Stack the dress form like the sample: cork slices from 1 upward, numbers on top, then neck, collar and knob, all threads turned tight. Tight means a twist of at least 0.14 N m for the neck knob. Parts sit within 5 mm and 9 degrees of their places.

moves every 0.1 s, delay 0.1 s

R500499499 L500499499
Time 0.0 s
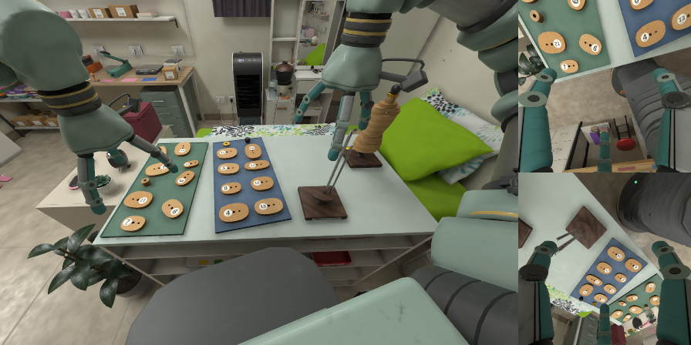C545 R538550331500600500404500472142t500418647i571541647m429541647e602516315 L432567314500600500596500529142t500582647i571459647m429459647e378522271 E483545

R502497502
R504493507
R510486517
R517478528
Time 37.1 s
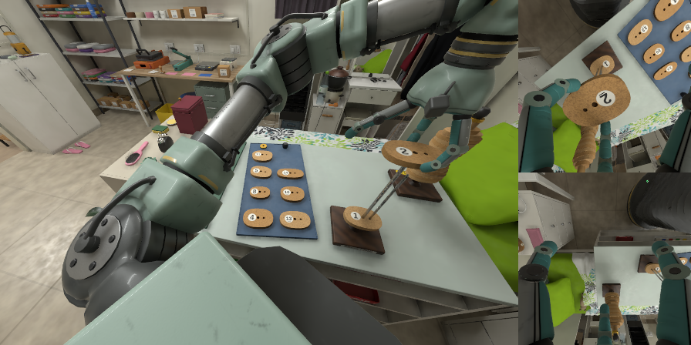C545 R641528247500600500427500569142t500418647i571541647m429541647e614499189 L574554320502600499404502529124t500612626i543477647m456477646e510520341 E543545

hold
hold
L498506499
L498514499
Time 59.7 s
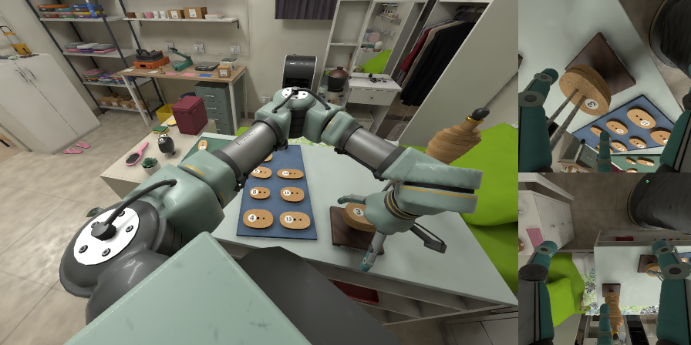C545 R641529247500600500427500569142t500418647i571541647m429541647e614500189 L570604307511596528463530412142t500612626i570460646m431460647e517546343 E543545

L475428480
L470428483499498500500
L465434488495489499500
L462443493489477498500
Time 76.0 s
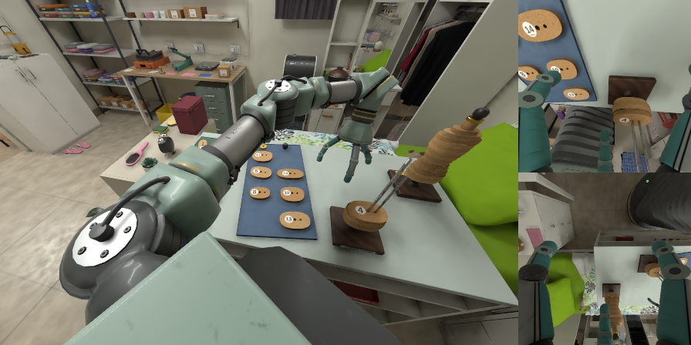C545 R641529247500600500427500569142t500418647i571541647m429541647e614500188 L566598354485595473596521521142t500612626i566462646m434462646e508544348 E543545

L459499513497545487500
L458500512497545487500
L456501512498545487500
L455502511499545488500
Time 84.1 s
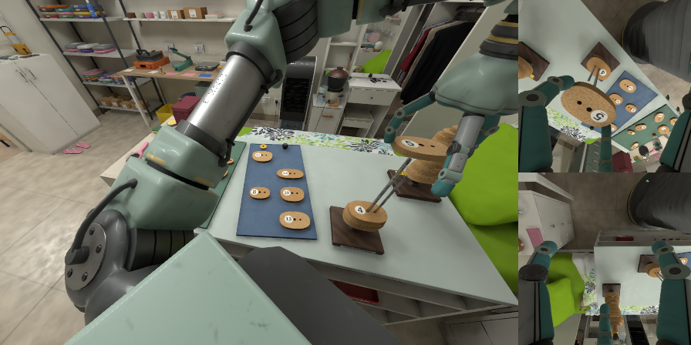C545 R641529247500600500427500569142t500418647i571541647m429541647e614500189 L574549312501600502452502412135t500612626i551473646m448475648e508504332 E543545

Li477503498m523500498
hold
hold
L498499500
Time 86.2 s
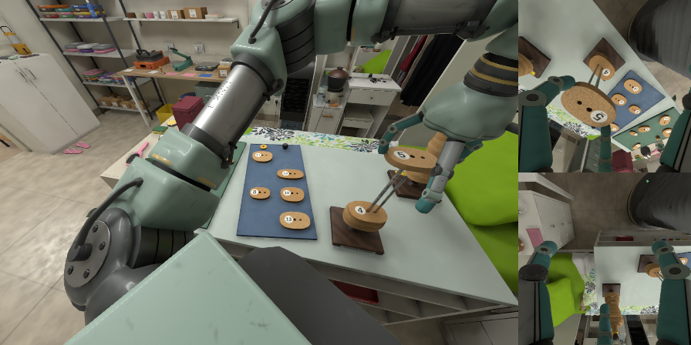C545 R641530247500600500427500569142t500418647i571541647m429541647e615500189 L574557312503600509453509412135t500612626i551474646m449473648e509509335 E543545

L498514500
L498521500
L499523500
L499520500
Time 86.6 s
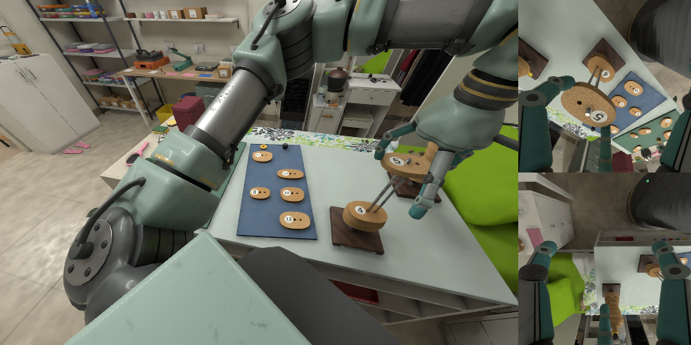C545 R641529247500600500427500569142t500418647i571541647m429541647e615500189 L574563312503600509453509412135t500612626i550474646m449472648e509512336 E543545

L499516500
L498509500
hold
hold
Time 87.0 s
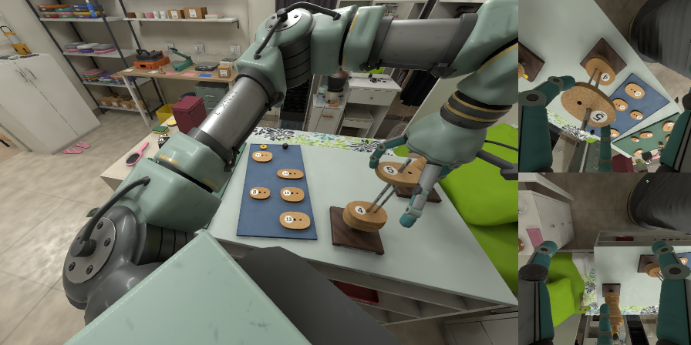C545 R641530247500600500427500569142t500418647i571541647m429541647e615500189 L574568312503600509453509412135t500612626i550474646m449472648e510516338 E543545

hold
L498505499502500499500
L498512499506500497500
L497522499510500495500
L497528499513500493500
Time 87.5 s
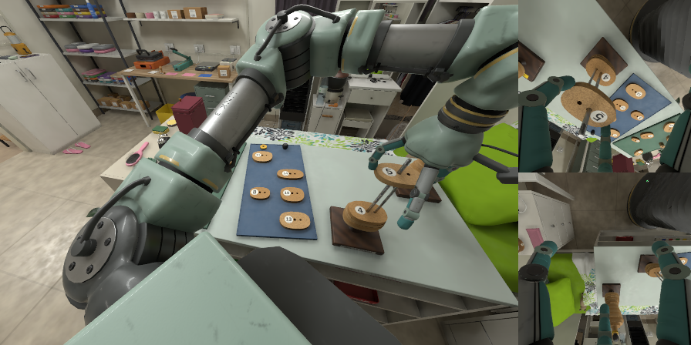C545 R641529247500600500427500569142t500418647i571541647m429541647e615500189 L574570312504599511453512413135t500612626i550474646m449472648e510516339 E543545

L497537498512501493500
L498544498510501494500e510527505
L498549499506500496500i494498501m508501498
L499552500503500498500i491498501m509499498
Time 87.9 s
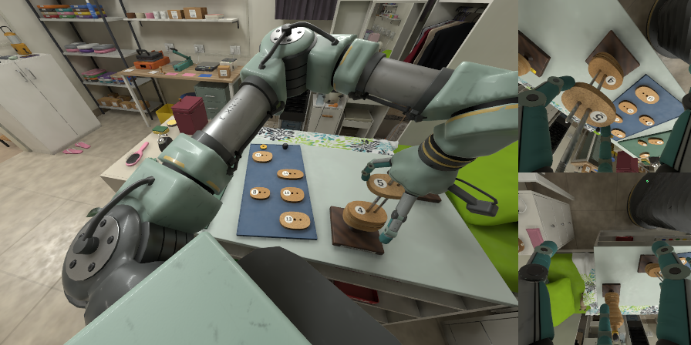C545 R641529247500600500427500569142t500418647i571541647m429541647e615500189 L574582312512596526454528416135t500612626i550473646m448472648e512521340 E543545

L498551500i488498501m511498498
L499547500i483499501m515499498
L498534500i479501500m519501499
L498521500i476503499m523504499
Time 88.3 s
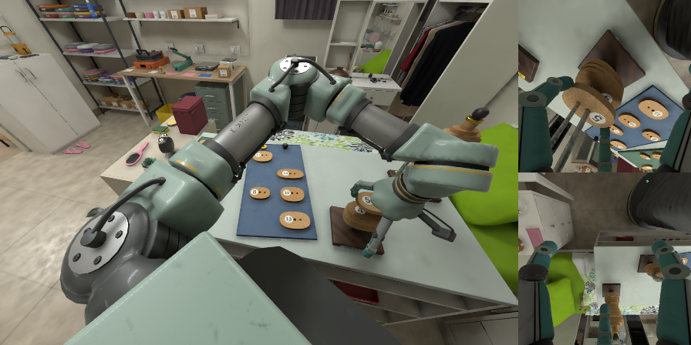C545 R641529247500600500427500569142t500418647i571541647m429541647e614500189 L574601312513595528454531417137t500612626i551471647m448470645e515533342 E543545

L499509500
L499503500
Li494504499m508504502
Li492505498m512506503
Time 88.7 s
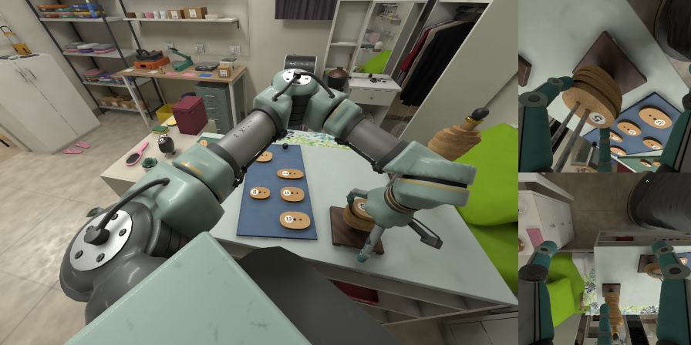C545 R641529247500600500427500569142t500418647i571541647m429541647e614500189 L574607312513595528455531417137t500612626i550471647m449471645e516537342 E543545

Li491505498m514507503
L498499500i504497501m499498503
Li506494501m493493500
Li505493501m486488497
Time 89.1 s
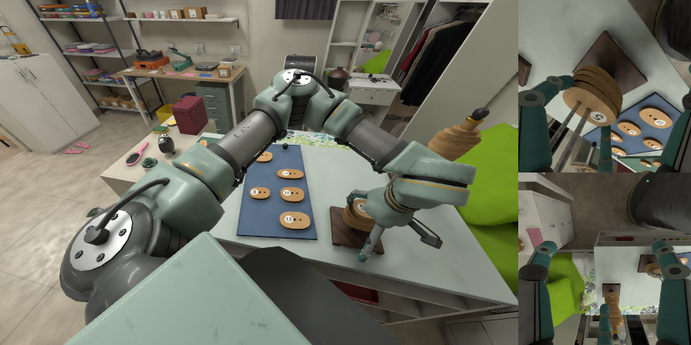C545 R641529247500600500427500569142t500418647i571541647m429541647e614500189 L574607312513595528455531416137t500612626i552473646m448473648e516537342 E543545

Li507494500m483488495
Li506496500m493496498
Li504498500m501501500
Lm505504501
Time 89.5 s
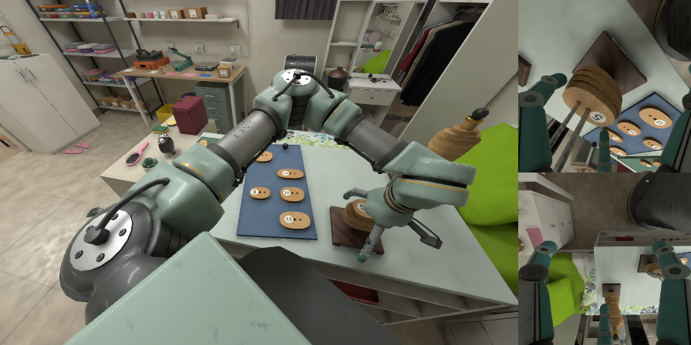C545 R641529247500600500427500569142t500418647i571541647m429541647e614500189 L574607312513595528455531416142t500612626i560465647m433461645e516537342 E543545

hold
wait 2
L497494497
L493488493
L485477486
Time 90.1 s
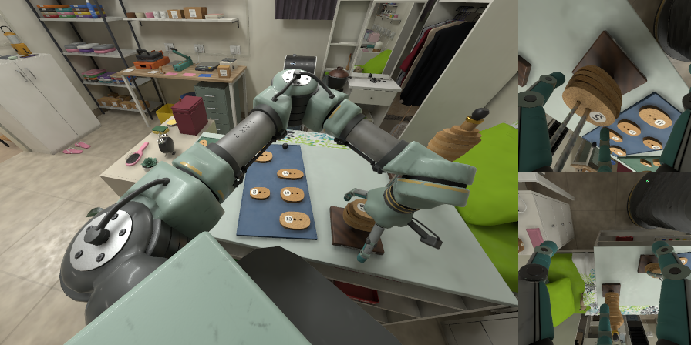C545 R641529247500600500427500569142t500418647i571541647m429541647e614500189 L574607312513595528455531416142t500612626i561465647m438465646e516537342 E543545

L474470483
L456467486498497501500e480482509
L440472495495494503500e466488518
L429481508491488506500e451500529
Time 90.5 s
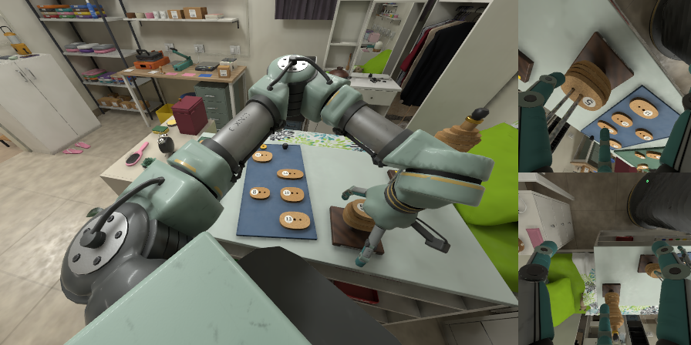C545 R641529247499600500427500569142t500418647i571541647m429541647e614500189 L566598307513595528455531416142t500612626i561465647m438465646e513530343 E543545

L426489519487482508500
L426496528485477509500
L427501533486475510500
L429504537488474509500
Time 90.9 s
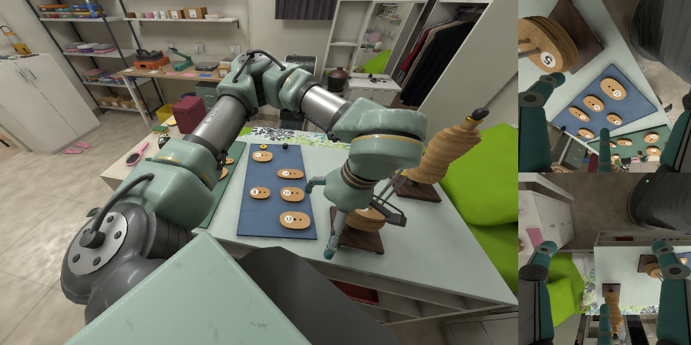C545 R641529247500600500427500569142t500418647i571541647m429541647e615500189 L541593311502599516470516406142t500612626i561465647m438465646e493532354 E543545

L431506540490474508500
L433507543493474506500
L435508546495475505500
L437508548498476504500
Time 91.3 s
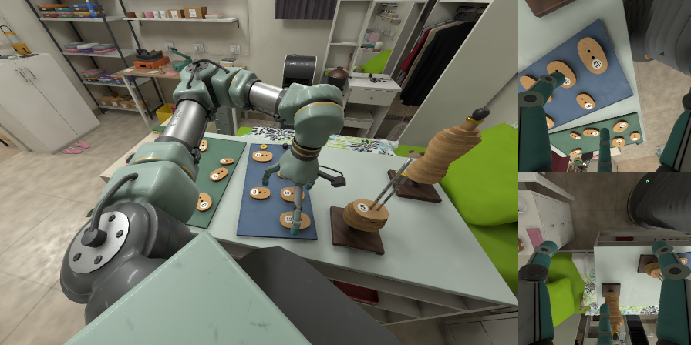C545 R642529247500600500427500569142t500418647i571541647m429541647e615500189 L517595325490599501501501400142t500612626i561465647m438465646e462538360 E543545

L439509550500476503500
L441511551502476501500
L442512552503476499500
L443514553504476497500
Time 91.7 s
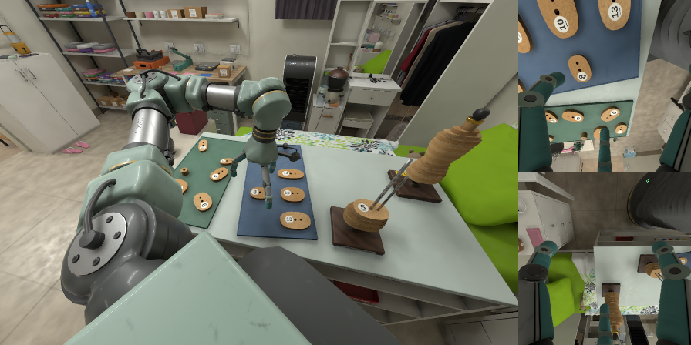C545 R642529247500600500427500569142t500418647i571541647m429541647e615500189 L495599343487599495530499405142t500612626i561465647m438465646e433542356 E543545

L444517553506477495500
L446522552507479494500
L448527548506481494500
L456531539505487495500
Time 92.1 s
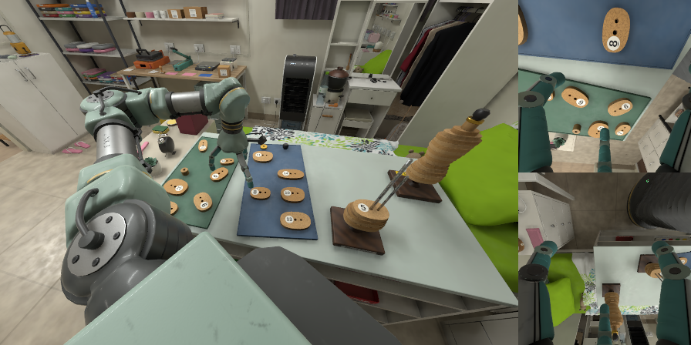C545 R642529247500600500427500569142t500418647i571541647m429541647e615500189 L475605362494600497556501417142t500612626i561465647m438465646e411549346 E543545

L466533528503492497500
L480528516
L490521508
L497511502
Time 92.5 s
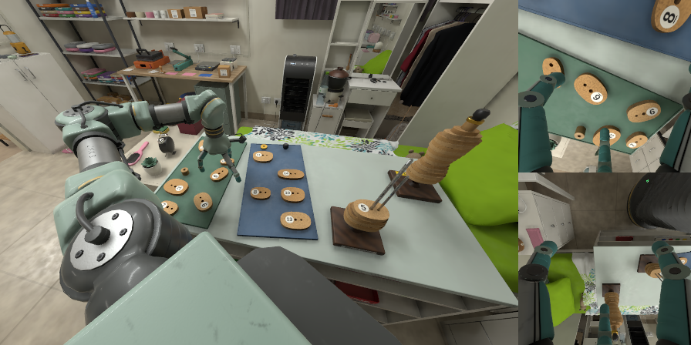C545 R642529247500600500427500569142t500418647i571541647m429541647e616500189 L462617374498600500566501425142t500612626i561465647m438465646e402554339 E543545

L499504499501500500500
hold
hold
L500498499
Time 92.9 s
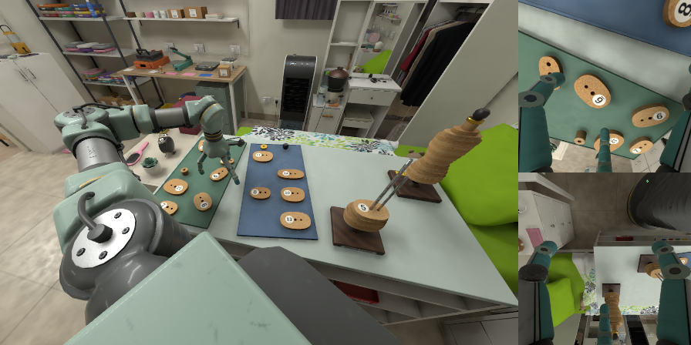C545 R642529247500600500427500569142t500418647i571541647m429541647e615500189 L461620375498600501567502425142t500612626i561465647m438465646e402554338 E543545

hold
hold
L501498499
L502498498
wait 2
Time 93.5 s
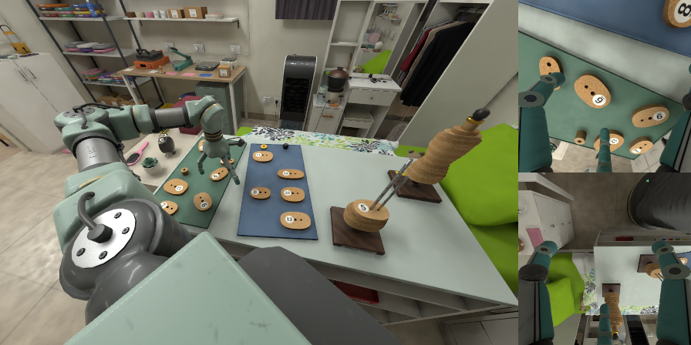C545 R642529247500600500427500569142t500418647i571541647m429541647e615500189 L462620375498600501567502425142t500612626i561465647m438465646e402554338 E543545

L500498499
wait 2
L500507499
L500517499
L499524499
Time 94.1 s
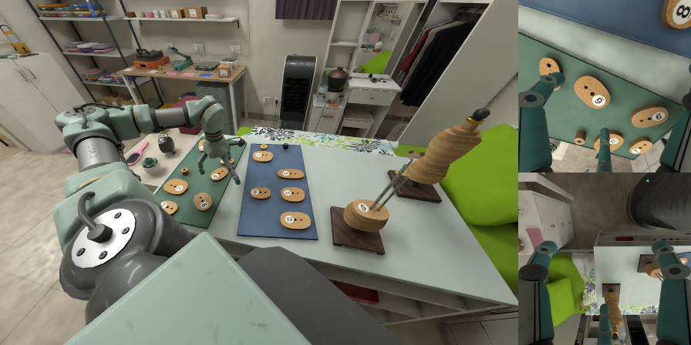C545 R642529247500600500427500569142t500418647i571541647m429541647e615500189 L462620375499600501566502425142t500612626i561465647m438465646e402554339 E543545

L499525499500501499500
L499519499
L500513499
L500506499501500500500
